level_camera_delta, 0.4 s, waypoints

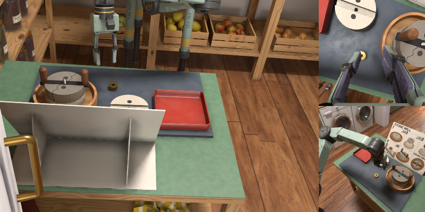R -113 730 1114, 6 95 -29, -94 -5 -35, 45. Camera 886, 6 64 77, 100 -10 0

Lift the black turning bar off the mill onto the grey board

R440476456475534490500
